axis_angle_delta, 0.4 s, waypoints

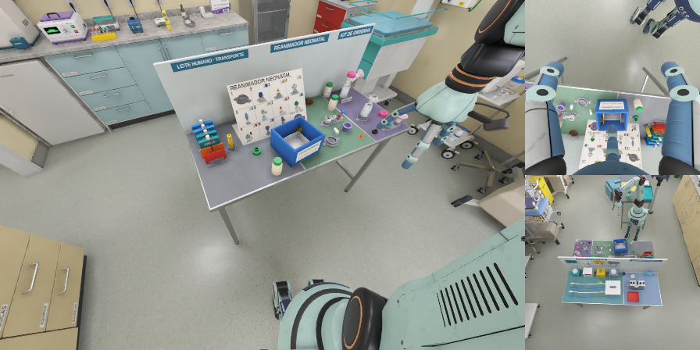R 361 -194 374, 0 0 -100, 0 100 0, 142, tips 0 -82 147, 71 41 147, -71 41 147. Base. Head -3 55. Camera 44 206 700, 57 -3 -82, -5 -100 0

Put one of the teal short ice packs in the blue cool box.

position: -0.1 0.0 -1.0
